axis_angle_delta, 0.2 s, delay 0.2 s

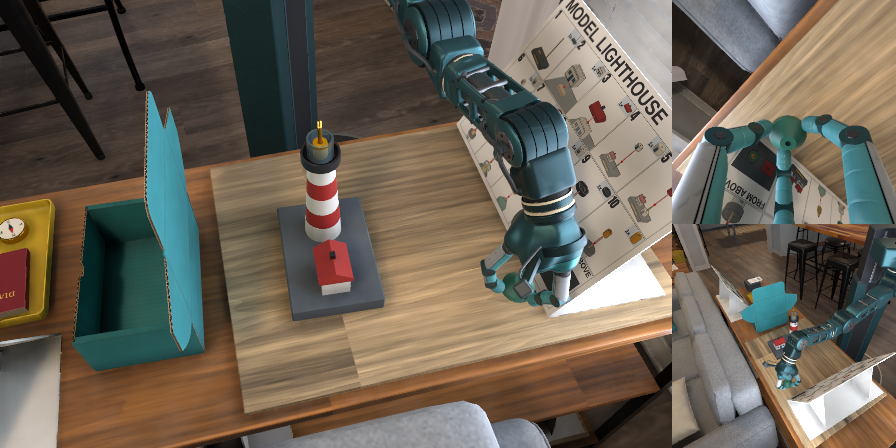R 467 -542 81, 0 0 -100, -73 68 0, 39, tips 0 -24 153, 28 16 153, -23 13 153. Base. Camera 343 -1026 792, -18 57 -80, 96 29 -1

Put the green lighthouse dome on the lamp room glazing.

position: 0.0 0.0 3.4; rotation: 0.82 0.57 -0.11 0.1; gripper: 2.4; thumb: 0.0 1.0 -0.4; index: -1.3 -0.8 -0.5; middle: 1.2 -0.7 -0.5
base: 0.0 0.0 0.0
